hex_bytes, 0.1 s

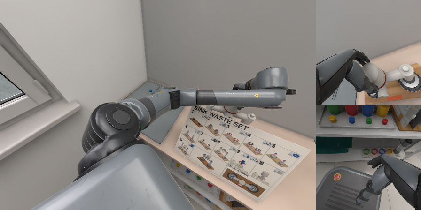R 150 988 -51, -52 85 8, 78 43 46, 96, tips 17 -13 122, 29 106 123, 6 107 125, -18 107 121. L 425 389 407, 2 100 0, -22 0 -98, 75, tips 17 -1 123, 28 -93 125, 6 -92 125, -13 -41 66. Base. Head 54 46. Camera 1466, 0 72 70, 100 0 0

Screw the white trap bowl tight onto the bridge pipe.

80080080080080080000080080080080080080080080080080080080080080080080080080036F800800800800800800800800800800800800800800800800800
